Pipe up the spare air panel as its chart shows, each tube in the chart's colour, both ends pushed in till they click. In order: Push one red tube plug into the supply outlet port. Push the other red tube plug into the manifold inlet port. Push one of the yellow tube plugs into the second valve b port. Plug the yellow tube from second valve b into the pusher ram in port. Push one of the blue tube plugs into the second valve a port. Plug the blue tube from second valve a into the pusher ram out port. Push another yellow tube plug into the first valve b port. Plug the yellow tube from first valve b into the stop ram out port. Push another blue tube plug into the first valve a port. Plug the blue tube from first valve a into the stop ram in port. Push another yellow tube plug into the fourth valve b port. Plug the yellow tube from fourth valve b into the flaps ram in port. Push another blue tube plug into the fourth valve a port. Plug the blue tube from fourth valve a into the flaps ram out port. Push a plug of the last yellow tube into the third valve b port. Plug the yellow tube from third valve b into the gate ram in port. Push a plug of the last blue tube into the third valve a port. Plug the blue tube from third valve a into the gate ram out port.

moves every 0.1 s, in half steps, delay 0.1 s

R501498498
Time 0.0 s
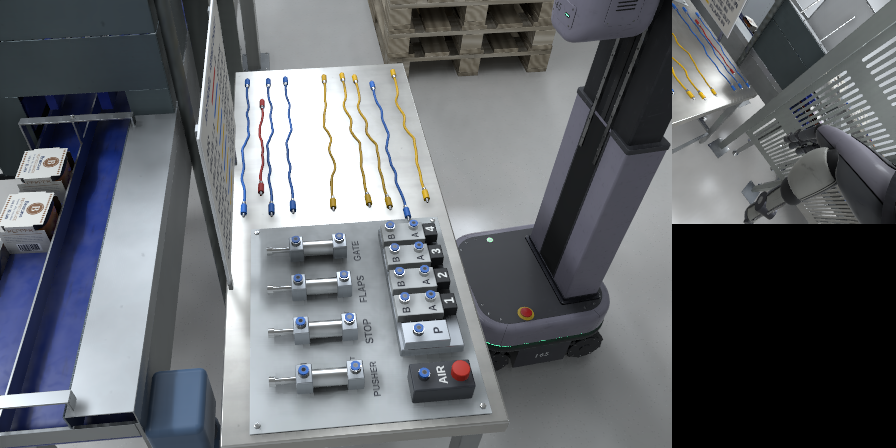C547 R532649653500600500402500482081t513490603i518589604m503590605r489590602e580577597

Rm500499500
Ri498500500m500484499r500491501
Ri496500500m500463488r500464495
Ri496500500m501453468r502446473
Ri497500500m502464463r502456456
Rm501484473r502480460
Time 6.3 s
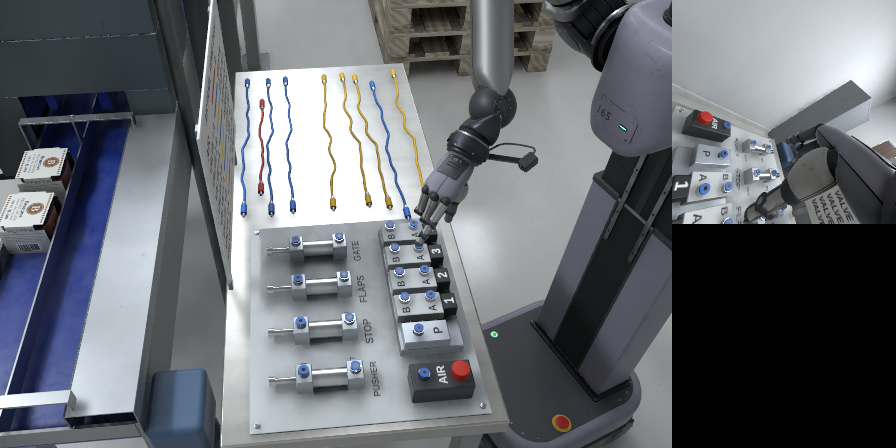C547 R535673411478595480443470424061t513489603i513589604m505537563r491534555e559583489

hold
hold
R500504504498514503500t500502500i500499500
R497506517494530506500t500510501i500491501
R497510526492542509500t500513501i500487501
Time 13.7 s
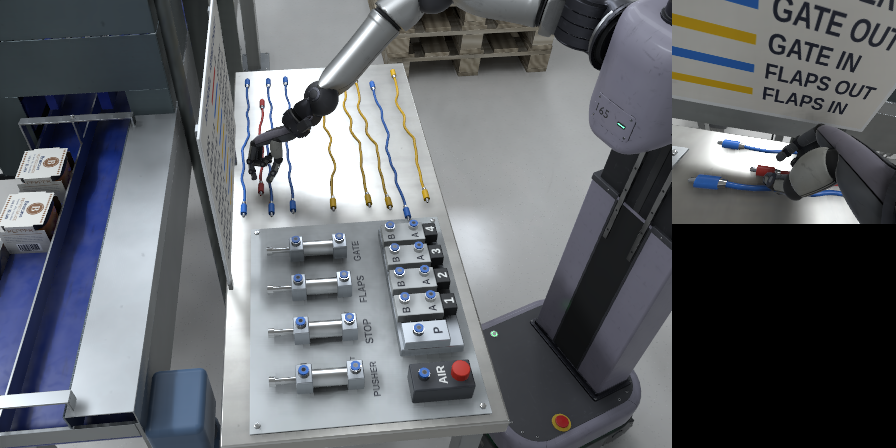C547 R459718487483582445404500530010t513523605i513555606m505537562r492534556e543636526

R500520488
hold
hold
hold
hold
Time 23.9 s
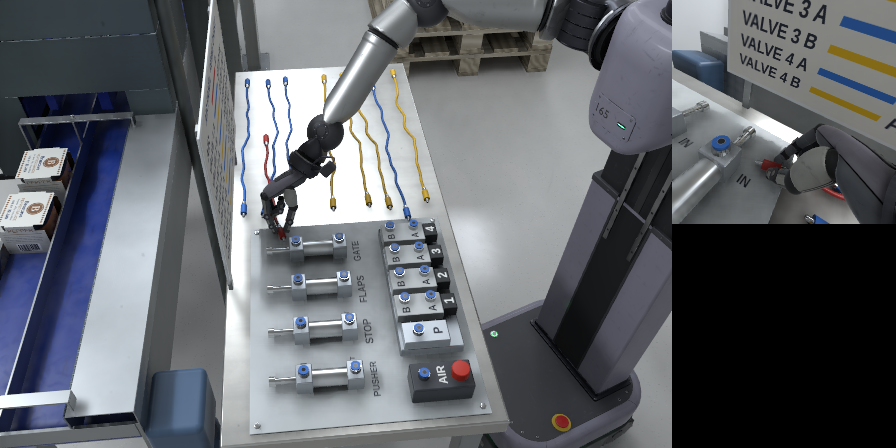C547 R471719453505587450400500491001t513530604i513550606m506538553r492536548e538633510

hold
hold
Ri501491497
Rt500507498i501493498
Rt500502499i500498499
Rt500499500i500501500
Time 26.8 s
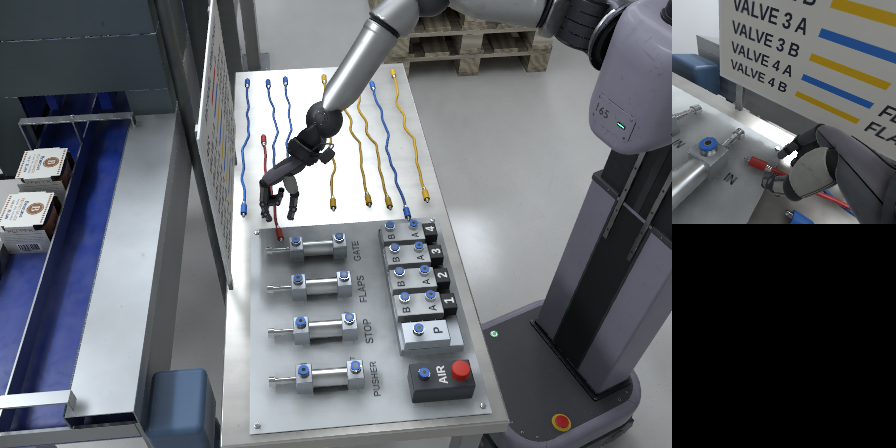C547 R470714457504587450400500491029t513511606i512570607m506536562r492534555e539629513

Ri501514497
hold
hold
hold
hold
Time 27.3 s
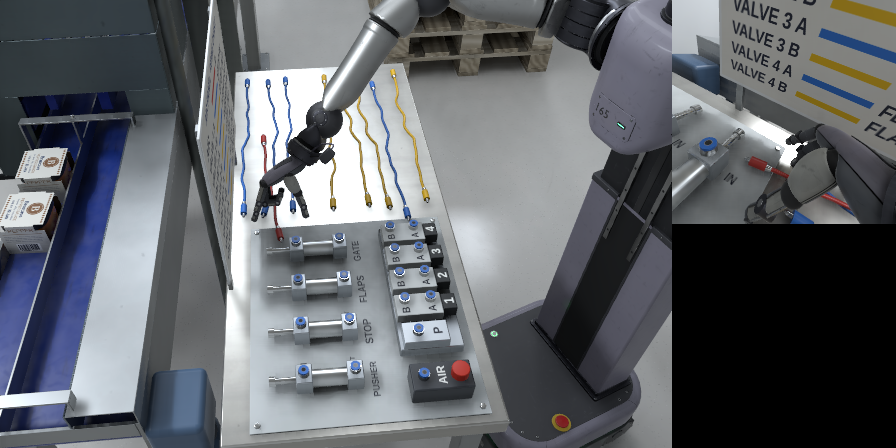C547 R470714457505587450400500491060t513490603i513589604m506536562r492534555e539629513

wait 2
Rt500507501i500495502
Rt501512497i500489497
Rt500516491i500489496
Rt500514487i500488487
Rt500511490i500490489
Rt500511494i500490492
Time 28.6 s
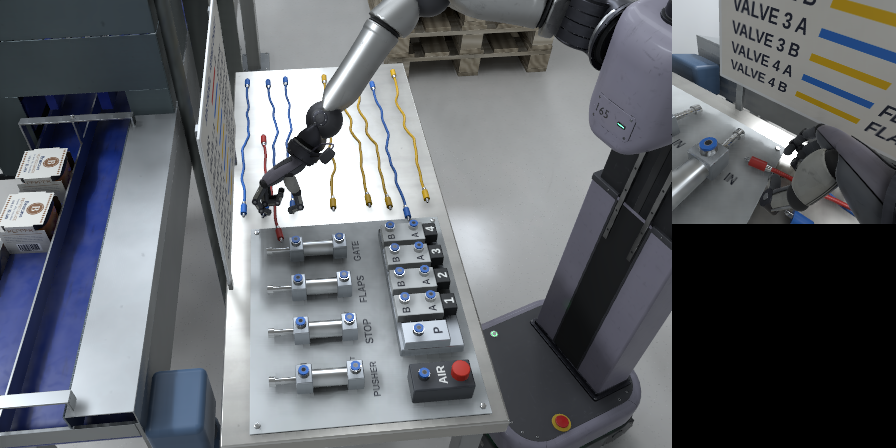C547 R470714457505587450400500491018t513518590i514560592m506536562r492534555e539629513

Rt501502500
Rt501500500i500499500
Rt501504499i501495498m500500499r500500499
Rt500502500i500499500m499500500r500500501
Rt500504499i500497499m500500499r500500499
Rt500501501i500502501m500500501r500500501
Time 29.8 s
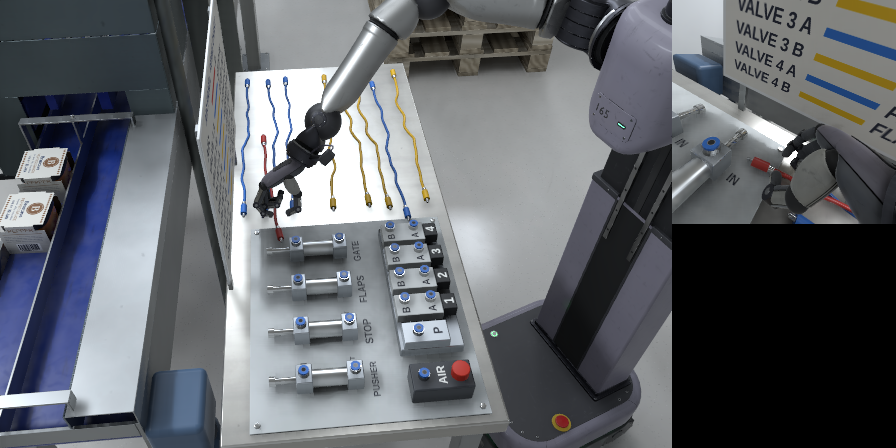C547 R470716455507587450401500486011t514523591i515555591m505536562r492534556e539633512

R498538476502484501500t500500501i500501500m500500501
R502534485t500500501
R504522493t500499500i500501500
R504512498
hold
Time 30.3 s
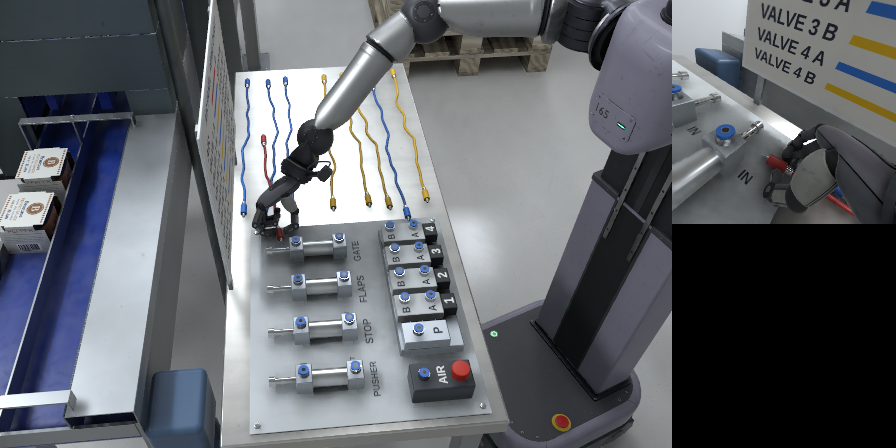C547 R469722451511587452402500478011t514523591i515556591m505536563r492534555e538641509

hold
hold
hold
Rm499500500
Rt500504501i500496501
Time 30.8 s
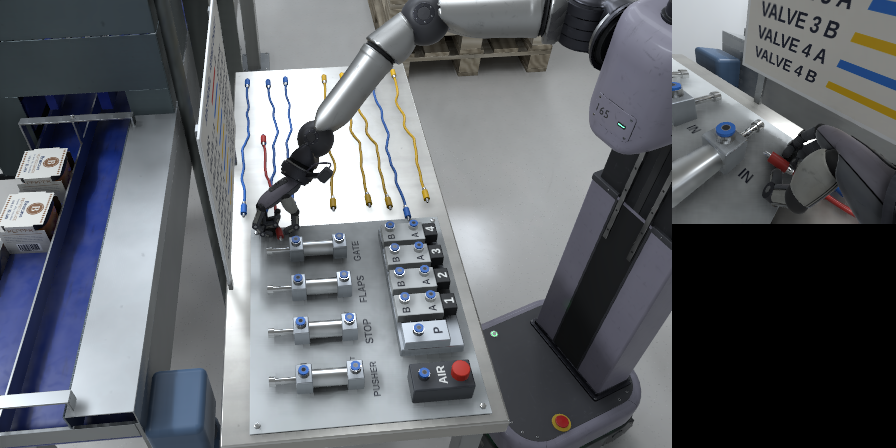C547 R469723451511587452402500478011t515523590i515556591m505536562r492534555e538641509

hold
Ri501495500
Rt500503500i501495500m501500500
Rt499497500i500495500
Ri500495500
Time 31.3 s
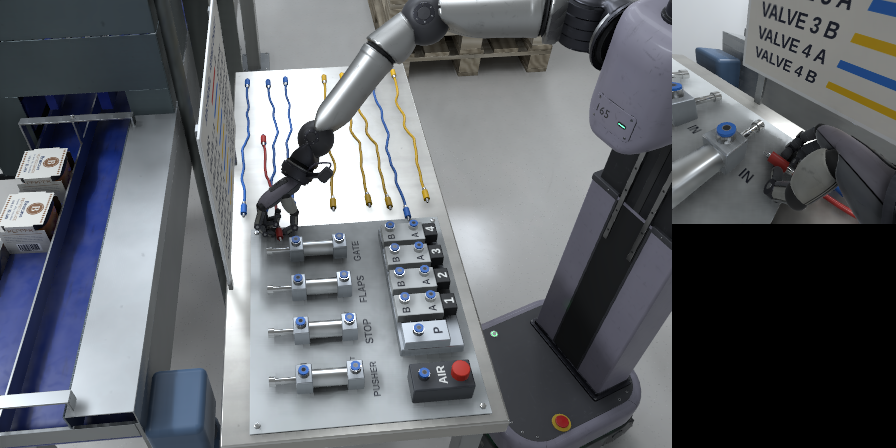C547 R470723451511587452402500478004t515527591i515551592m505536562r492534555e538641509

Rt499500499i500498499
Rt500508497i501494496m500500498r500500499
Rt501514494i502490493m500500497r500500497
Rt501514493i502489493
Rt501512495i502490495m500500497
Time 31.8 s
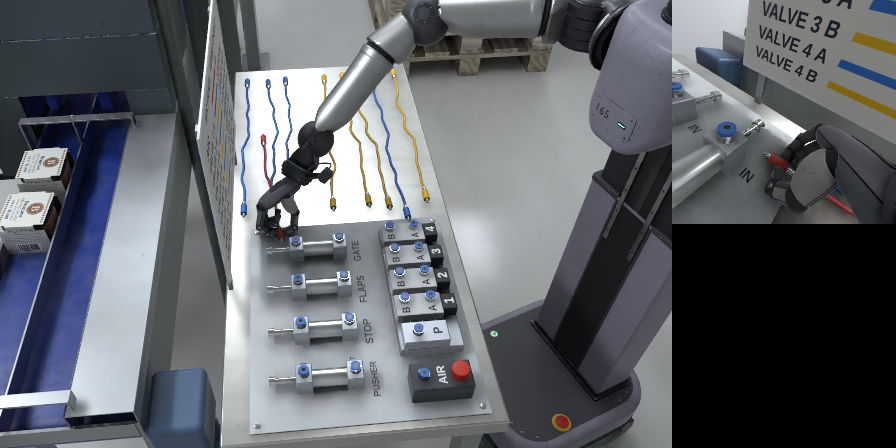C547 R470723451511587452402500478002t515528589i516547591m506537560r492534553e538641509

Rt501509497i501491496r500500498
Rm500500497r500500498
Rt501511495i500489493r500500498
Rt502512494i503488493m500500497r500500498
Rt502513493i503487492r500500498
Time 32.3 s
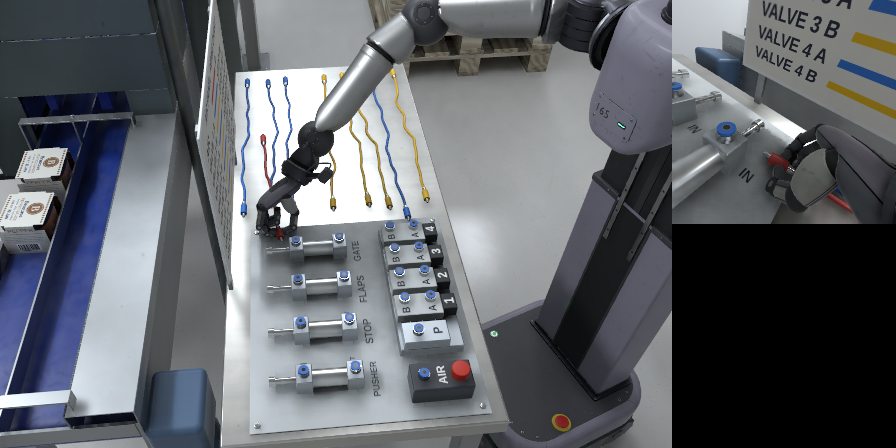C547 R470723451511587452402500478001t515528590i516548591m506537556r492534550e539641509

Rt501511495i501488493m500500498r500501498
Rt502513494i503488492m500501498
R503490499r500501499
R504472498501500503500t501511495i501489493r500501499
R508450491507498508500t501510495i502490494
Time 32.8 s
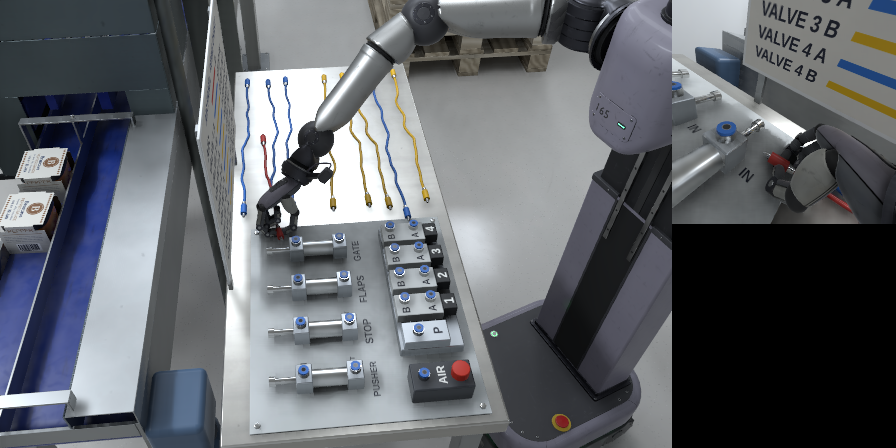C547 R470722451511587452402500478002t515528589i515547591m506537553r492535548e538640509

R515432481517494519500t501506498i501494497r500501499
R528428468526490527500t501505498
R539434456529488533500
R543442446532488537500t502507497i500493496
R545452438532486537500t502509496i501492495e510420430
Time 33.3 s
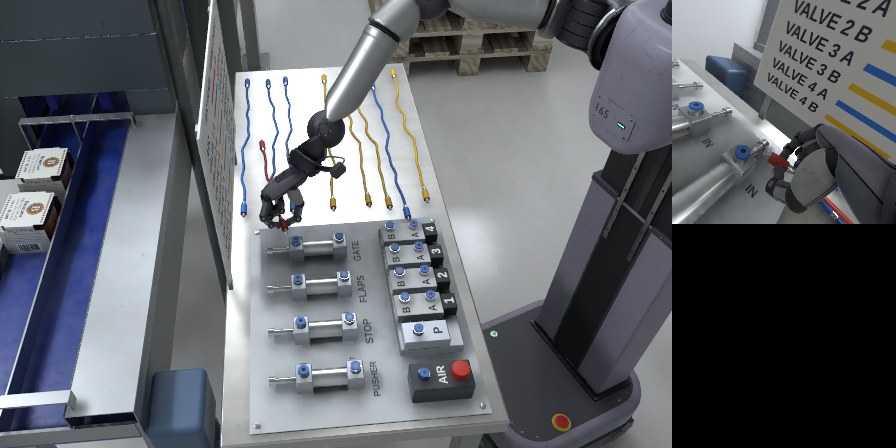C547 R473711446499593464405488472003t515527590i516548591m506538553r492536547e539622504

R542456434532484537500t502510495i502490494e514430420
R543462433530484536500t501506498i501494497
R543464430530482536500
R542466427528480535500
R542466427527478537500
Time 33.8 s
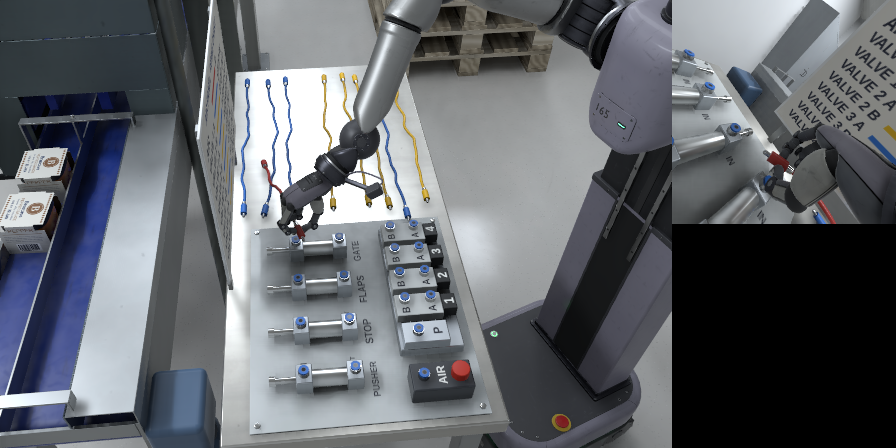C547 R481703434478596482414472458003t516527590i516548592m506538553r492536547e542610487

R542468427527478537500
R544470428526478536500
R545472429526476536500
R547476430527476534500
R547478430526474536500
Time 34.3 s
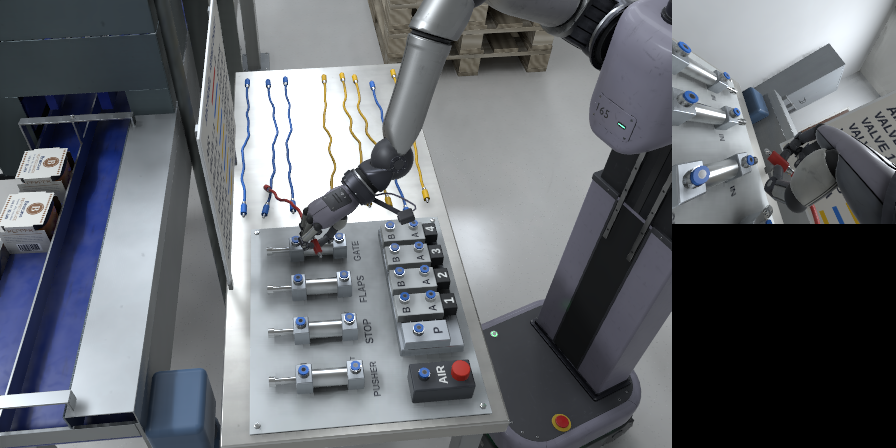C547 R488697420456590494430462439003t516527590i516548591m506538553r492536547e550604470

R546480432525474533500
R548484433525472533500
R549488434523470532500e534504448
R551490435523470532500e519510467
R550492437522470534500e509514480
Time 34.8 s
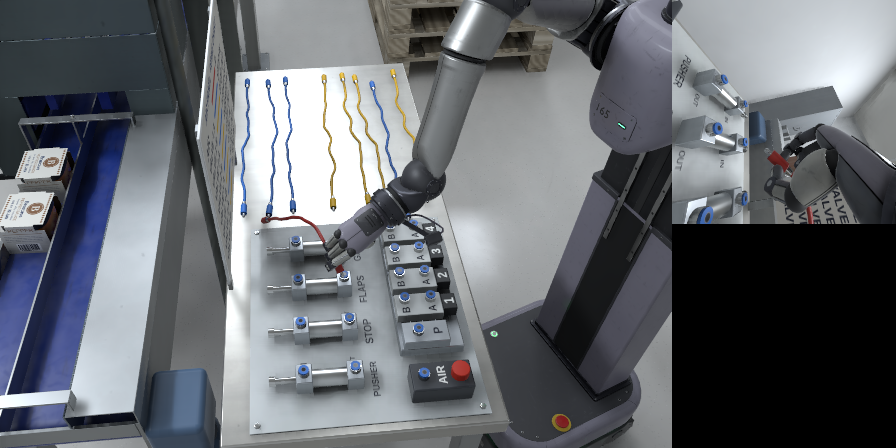C547 R497693406437578498453460421003t516527590i516548591m506538553r492536547e557604458

R550494437522470534500e506516481
R551496439522470534500e507518479
R551496439522470534500e504520481
R553498440521470533500e506520481
R553500440522468531500e505520482
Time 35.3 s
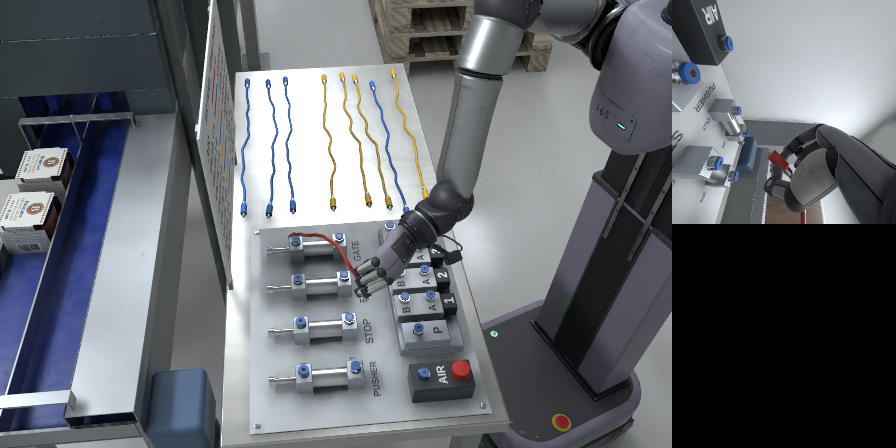C547 R507692394422562494479466408003t516527590i516548591m506538553r492536547e559608454

R554502439525470528500e506520481
R556502435528472528500e506522481
R561504429533480526500e513524473
R565506422538488526500e524530463
R566514420537494524500e528542456
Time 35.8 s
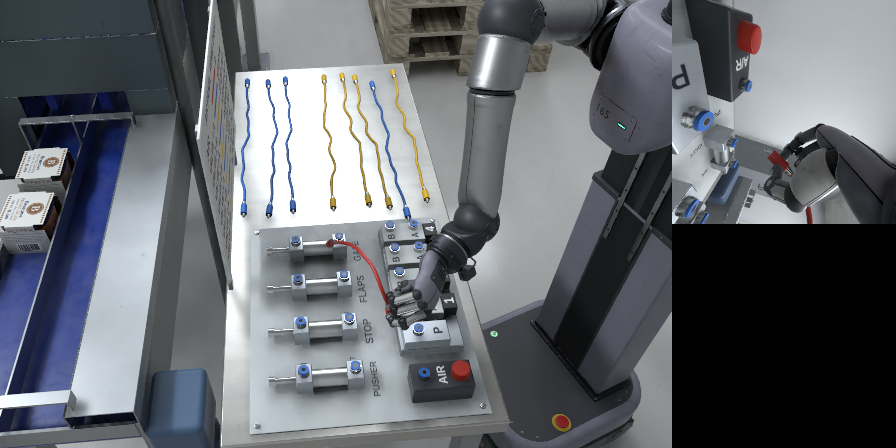C547 R517692381412547489502482402003t517527590i516548591m506538553r492536547e561612449

R563526426535498520500e524556458
R552538442526500515500e512566470
R533546463e495570488
R516542484e490558497
R505528496e489538503
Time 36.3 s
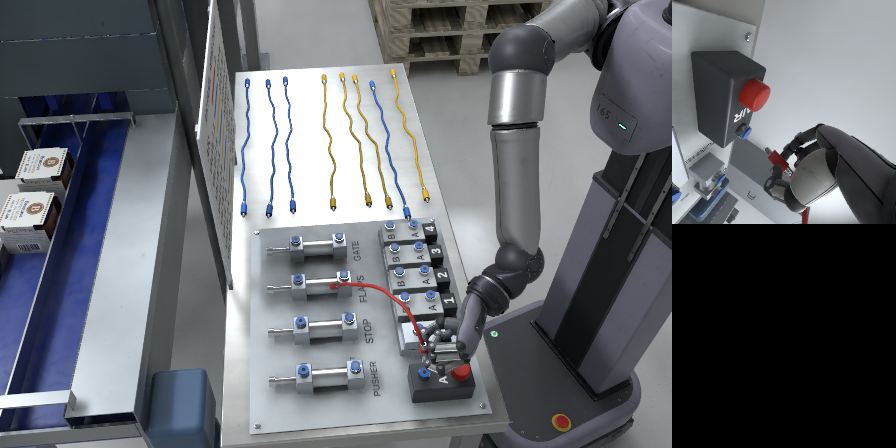C547 R527698369408538496505502400003t517527590i516548591m506538553r492536547e563624444

hold
hold
hold
hold
Rt499506498
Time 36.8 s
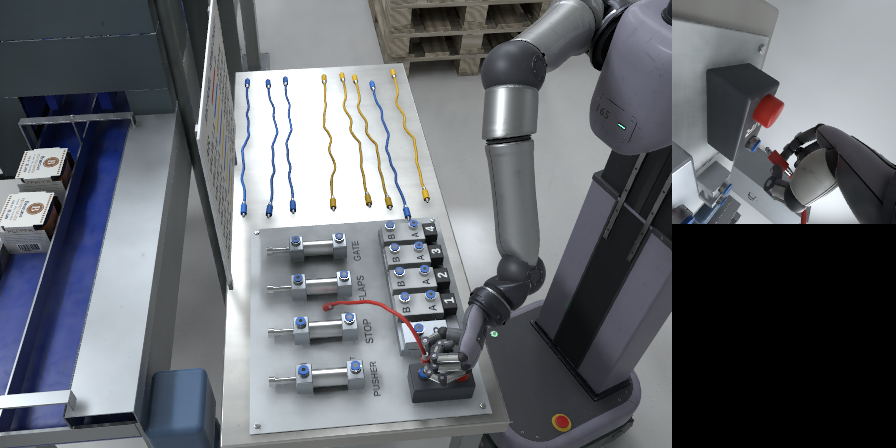C547 R528701368407538496505502400003t517527590i516548591m506538553r492536547e562627444

hold
R501500503
hold
hold
hold
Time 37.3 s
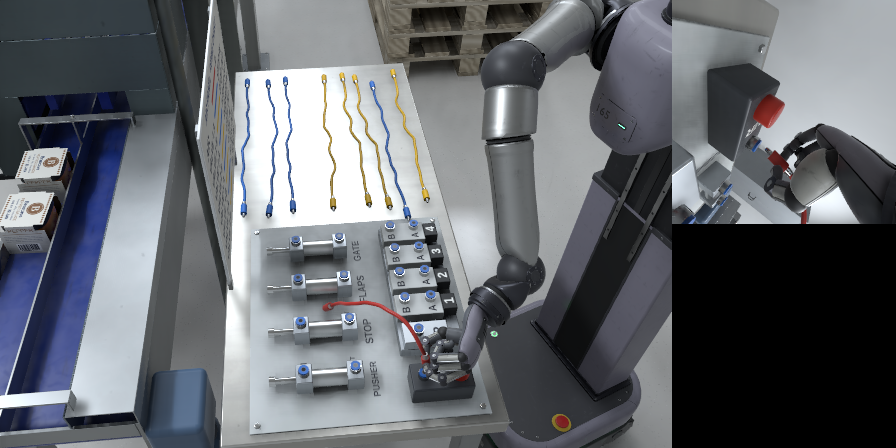C547 R528701369407538496505502400003t516527591i516548591m506538553r492536547e562627444

hold
hold
hold
hold
hold
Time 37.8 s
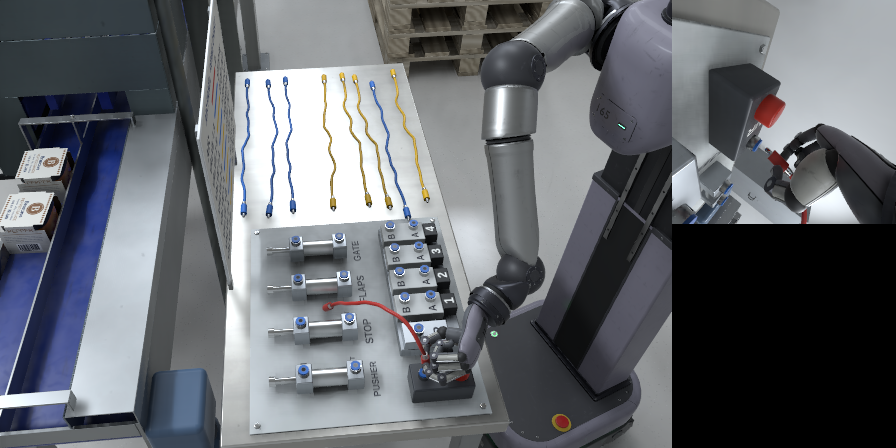C547 R528701369407538496505502400003t516527591i516548591m506538553r492536547e562627444

hold
hold
hold
hold
hold
R500500500513498505500e500502500
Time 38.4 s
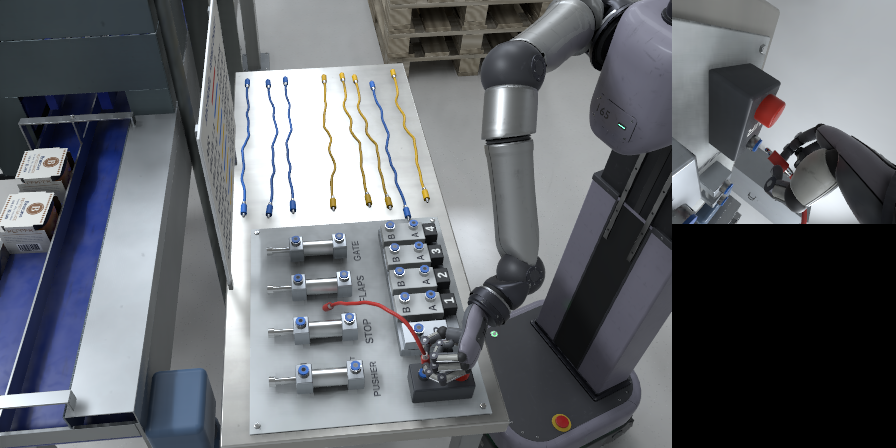C547 R528701369407538496505502400003t516527591i516548591m506538553r492536547e562627444

R499502497523498508500e498512499
R499506497521498507500
R501508498e494518503
R502510501e490522506
R501508503502500501500e489520507
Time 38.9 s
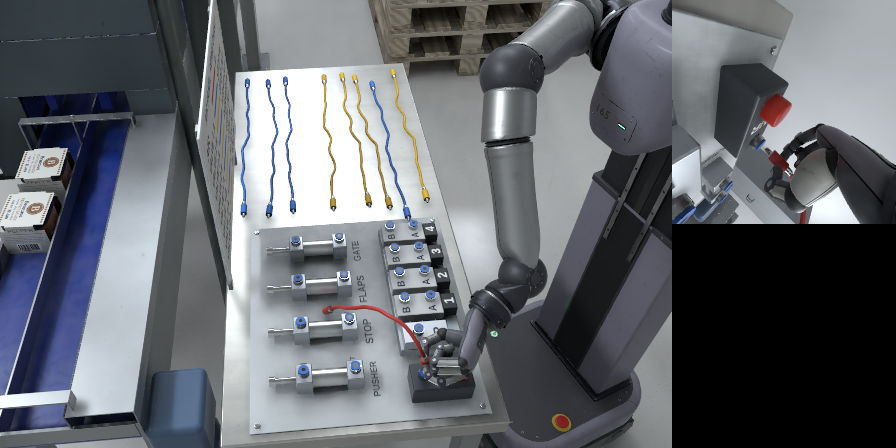C547 R527702368406534499505512401003t516527591i516548591m506538553r492536547e561629444

R501508503e487520511
R502506501e489522507
R503506499e492518507
R504506500e491516508
R506506501t500507497e492518509
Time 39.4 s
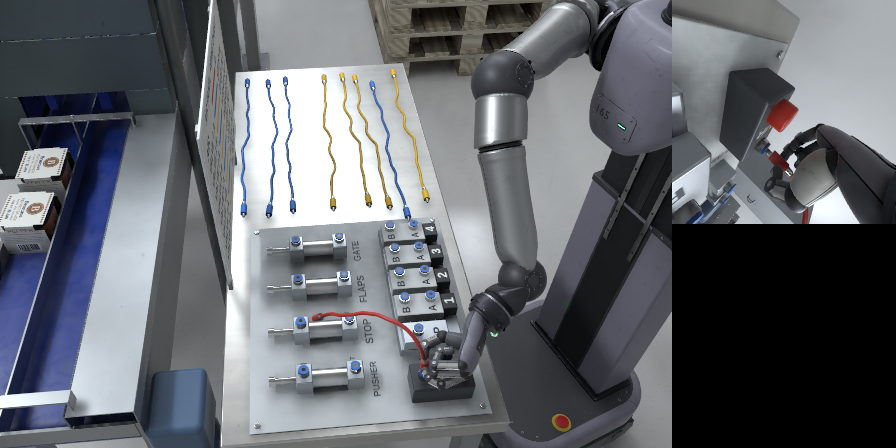C547 R527703368406534499505513401003t516527591i516548591m506538553r492536547e559633446

R507508504t500508496i501492495e490518510
R504512505t500510495i501491494e491520511
R501514505t500511495i502490494e492522509
Rt501512494i503489493e494516506
R502510504t502513493i503487492
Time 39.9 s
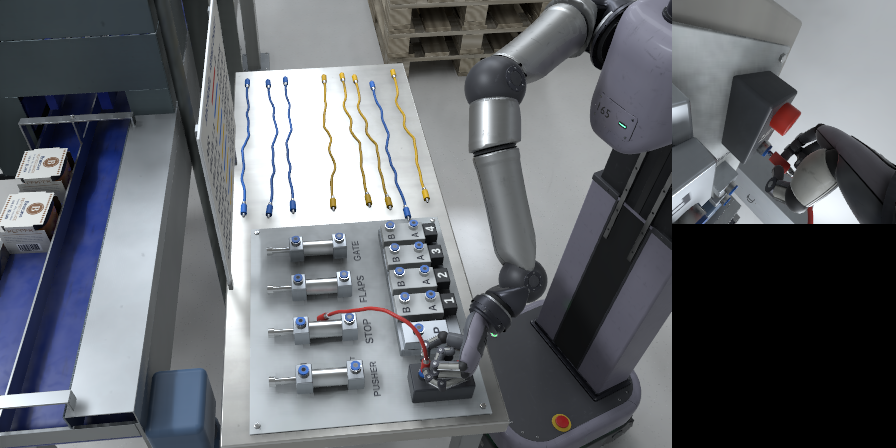C547 R528704369406534499505512401002t515528590i515548591m506538553r492536547e558636448

hold
hold
Rt501513494
hold
R501506503t500506497i501493496
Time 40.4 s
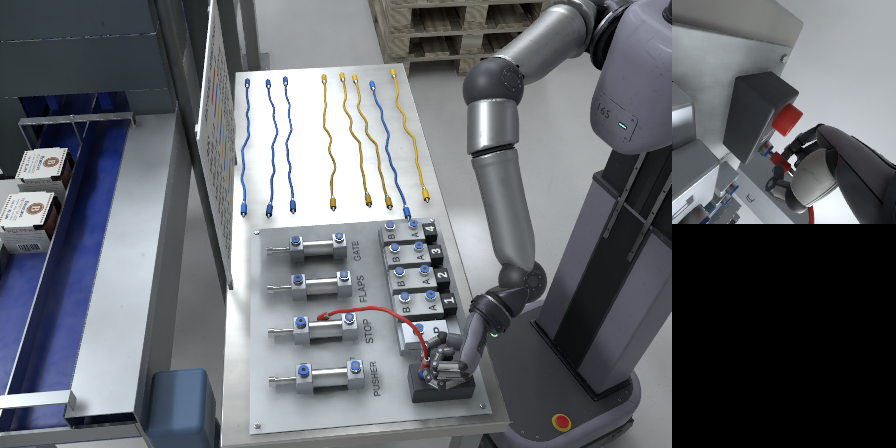C547 R528705369406534499505512401002t515528590i515548591m506538553r492536547e557637448

R502502501t501500500i500499500
R502500501t500498500i500501500
Rt501497500i500502500
R502494501t500497500i500503499
R502488501
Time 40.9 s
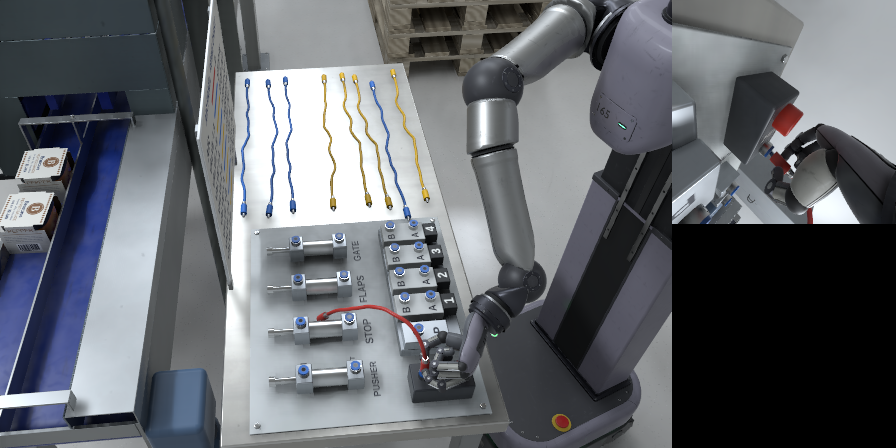C547 R528705369406534499505513401006t515525590i515550591m506538553r492536547e557636448

R501480503t500499500
R501476503t500501500i500503500m500499504r500499504
R501478503m500498506
Ri499502501m500499507r500499504
Rm500500505r500499505
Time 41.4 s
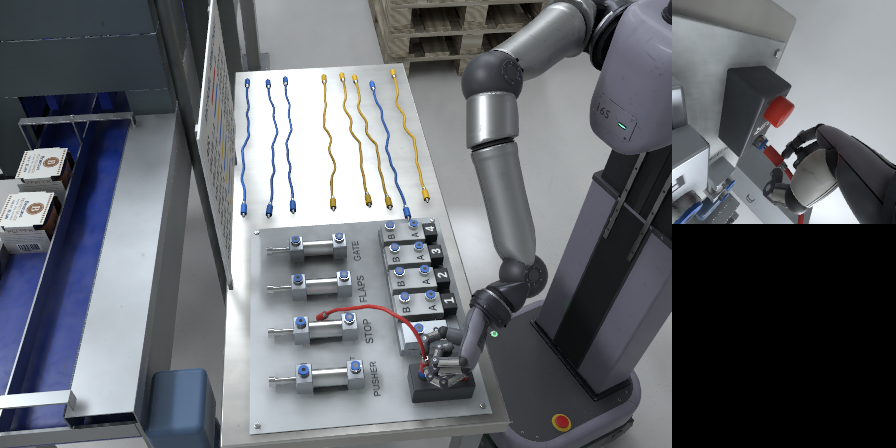C547 R528701369406534499505513401008t515525590i515554591m506536557r492535550e557633449

Rm500501504
Rr500499503
Rr500500502
R502498501t500504501i501496500r500500501
R503498502i501495500
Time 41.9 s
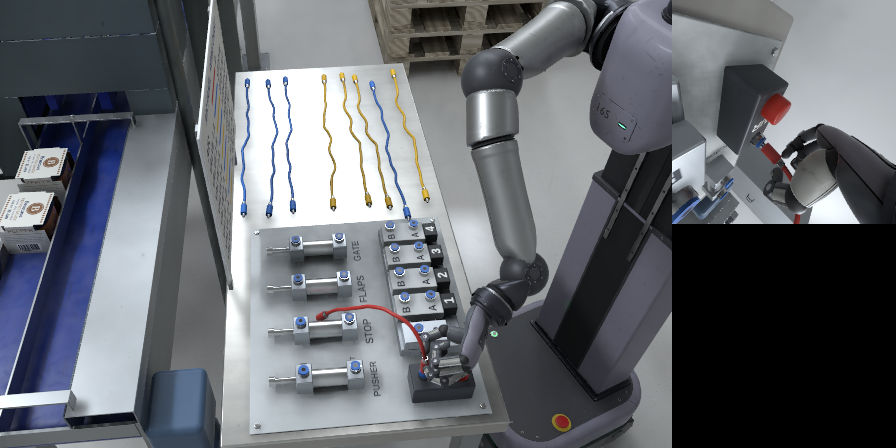C547 R528701369406534499505513401007t515525590i515554592m506537562r492534555e557633449

Ri501495500
R503498502i500495500
Rt499501500i500495500
Rt500502500i500500499
Rt500500499i501498499
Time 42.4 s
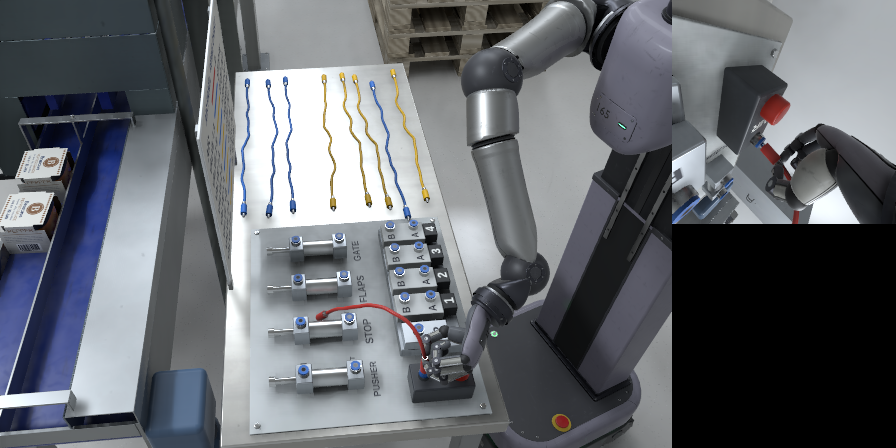C547 R528701369406534499505513401001t515529591i515548592m506537562r492534555e557633449

Rt500503497i501496497m500500499r500500499
Rt500505496i501493496m500500497r500500497
R502500497
R501500494t500504498i501494497m500500497
R503502495t500502499i501495498m500500497r500500498
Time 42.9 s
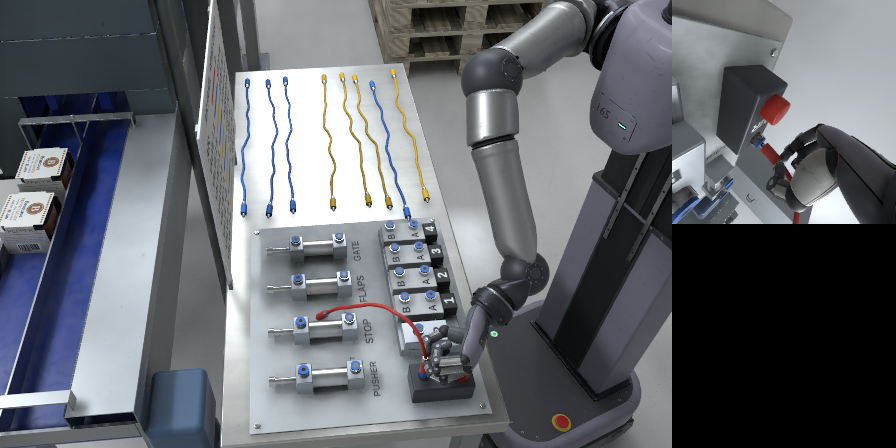C547 R528701369406534499505512401000t515529590i515548591m506537559r492534553e557633449

R501506498r500500498
R502510501m500500497r500500498
R501514503t501504499i501495498r500500498
R502518504500500500500t501505498i501494497m500500498r500500498
R502520504t501507498i501493497m500500498r500500498
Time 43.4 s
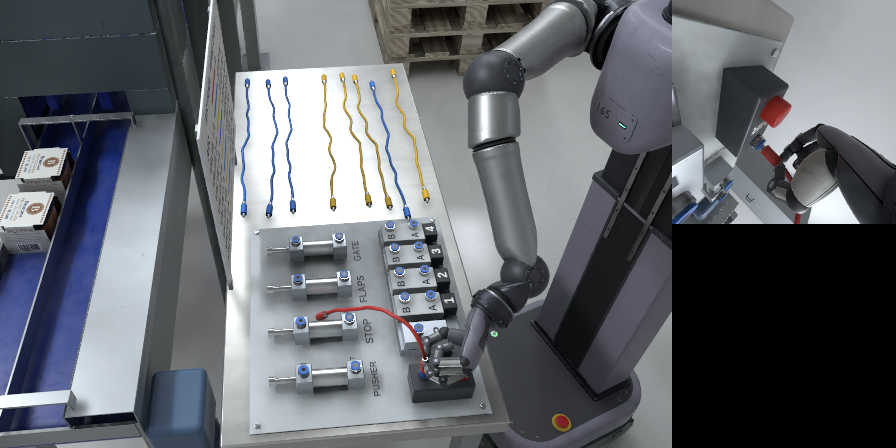C547 R528702369406534499505512401001t513528590i515547592m506537555r492534550e557634448

R502522504t502508497i501492496r500501498
R502520501t503509496i502491495m500501498
Ri502490494
Rt504510496r500501499
hold
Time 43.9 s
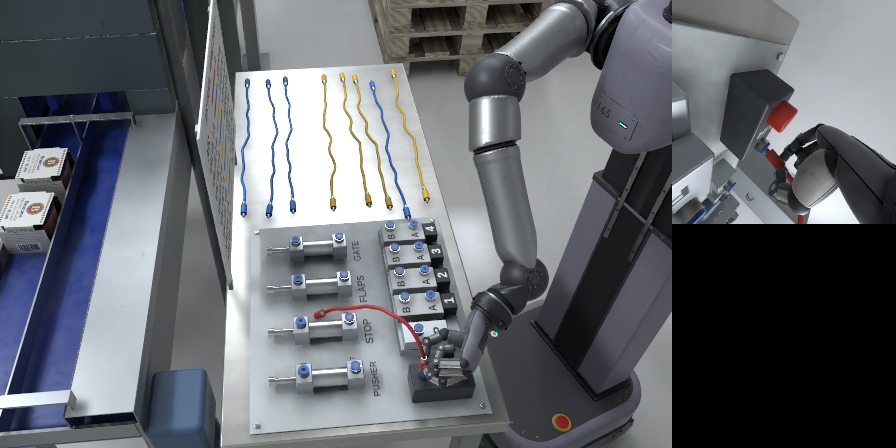C547 R528703369406533499505512401002t511528590i515548592m506538553r492535547e558635448

R502514501
hold
hold
R502506501t503505498i501495497
R502500501500500500500t501500500i500499500
Rt500498500i500501500
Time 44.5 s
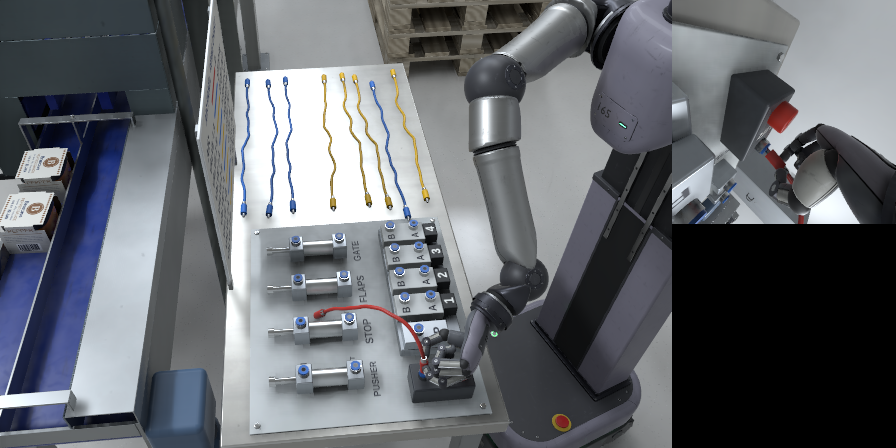C547 R528703369406534499505512401003t510528590i515548592m506538553r492536547e557635448

R500498500t500497500i499503500
R499494502t500496500i499504500
R501488503500500500500t500496500i499504500e494494506
R500484504t501498500i499505499m500499502r500499502e492492507
R502484504t503501500i500503499m500499505r500499504e492492507
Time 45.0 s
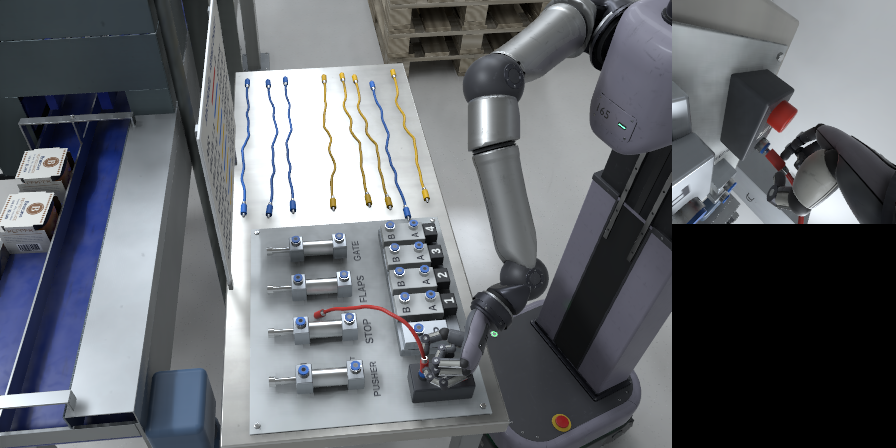C547 R528702369406534499505512401010t510522590i515553592m506538553r492536547e557634449

R501488503t504502500r500499504
R502492501m499500505r500499505
Rm499500505r500499505
hold
Rt501500500
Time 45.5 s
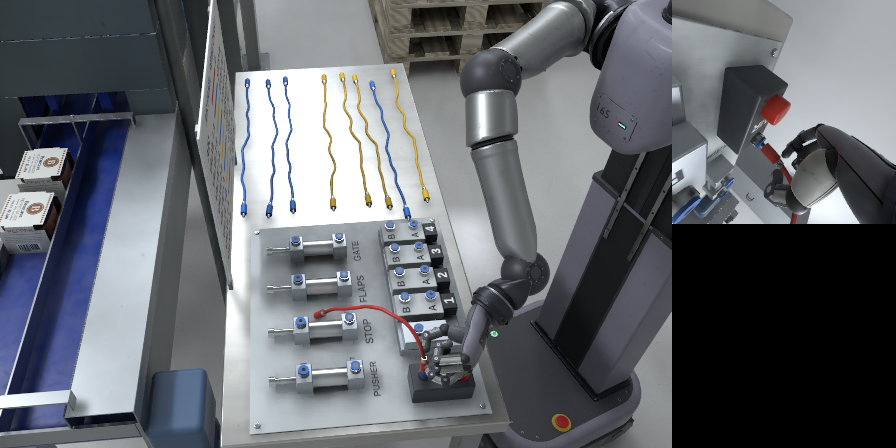C547 R528701370406534499505512401009t514524590i515555592m505537560r492534554e556633449

Rm500500501
R500500500t500504500i500495500
R496500500501500498500t500504500
Rt500504500i500495500
Ri501495500
Ri500495500
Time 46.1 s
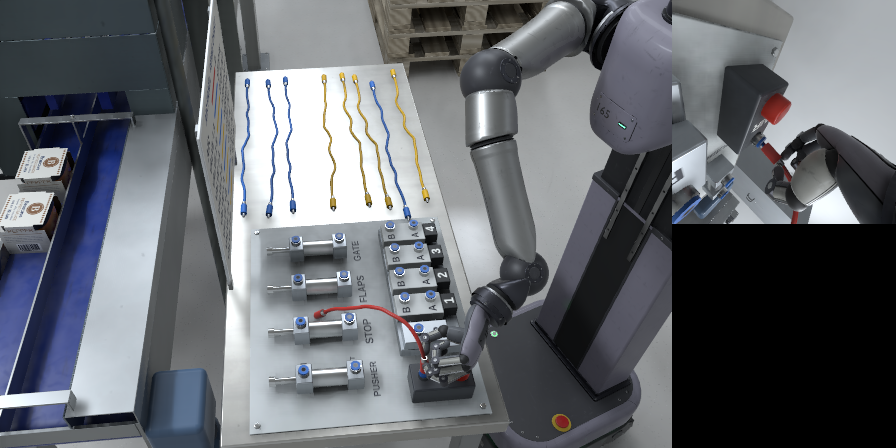C547 R528701370406534499505512401003t514528590i515550592m505536562r492534555e556633449

Rt500497500i501495500
Rt500499499i500498498
Rt501501498i501497497m500500498r500500498
R502500501m500500497
R506500497t500504499i500496498r500500497
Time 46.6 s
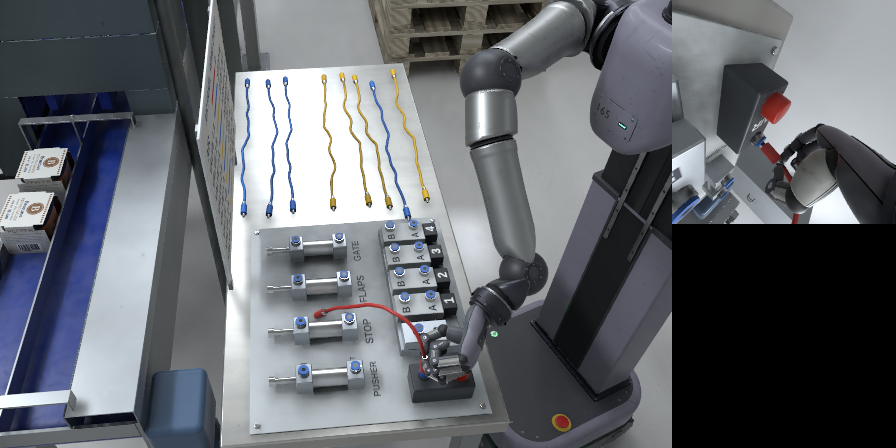C547 R527701369406535499505512401002t515527589i516547591m505537561r492534554e556633449

R509502496t500503500m500500497
R509504496i501496499r500500498
R505508499t501504499m500500497r500500498
R503512499t501505499i501495498r500500498
R502516501t501506498i501494497m500500497r500500498
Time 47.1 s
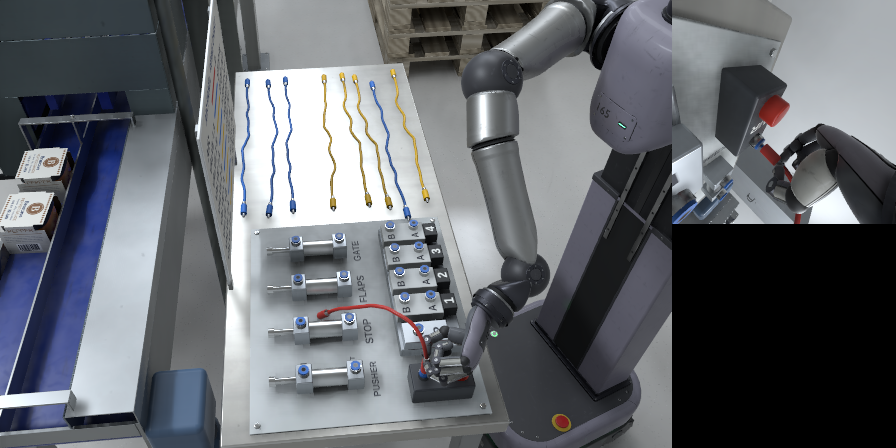C547 R528701369406534499505512401001t514528590i516547592m505537557r492534551e557634449

R503520502t501507497i501493496r500500498
R502522504t502508497i502492496m500500498r500501498
R501524503t502509496i502491495m500501498
R499522502
Rr500501499
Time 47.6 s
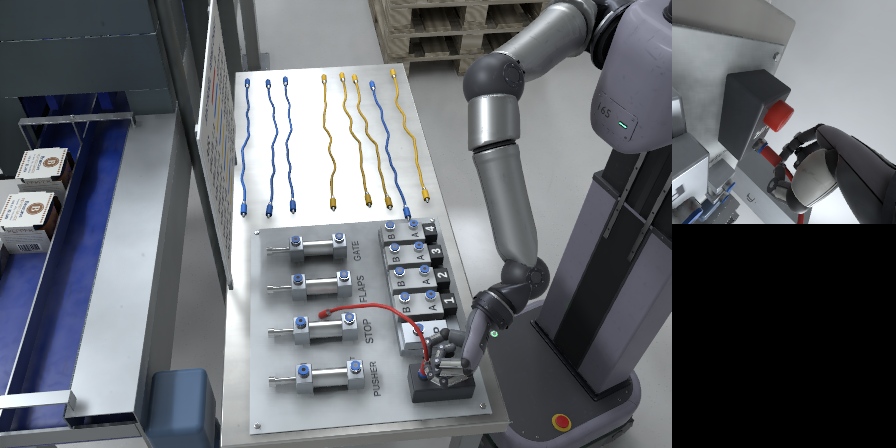C547 R528703369406534499505512401001t513528590i517548592m505537553r492535548e557635448

Ri500490494
hold
hold
hold
R501504503
